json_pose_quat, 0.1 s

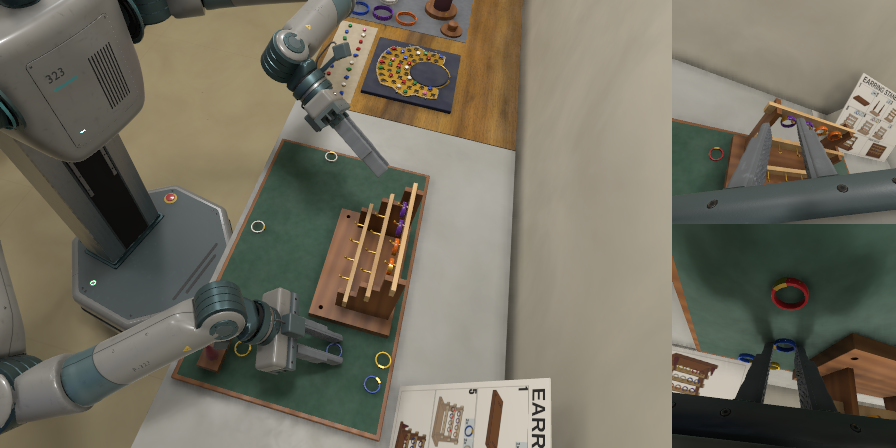R 772 -180 31, 63 32 -71, -45 89 0, 30. L 707 106 227, 87 -18 -45, 16 -77 62, 35. Base. Camera 826 -407 828, -19 50 -84, 89 45 7
{"right": {"position": [0.772, -0.180, 0.031], "rotation": [0.371, -0.213, 0.900, 0.087], "gripper": 0.030}, "left": {"position": [0.707, 0.106, 0.227], "rotation": [0.242, 0.819, 0.236, 0.464], "gripper": 0.035}, "base": [0.000, 0.000, 0.000]}

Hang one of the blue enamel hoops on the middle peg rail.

{"right": {"position": [0.772, -0.180, 0.032], "rotation": [0.372, -0.214, 0.899, 0.089], "gripper": 0.000}}
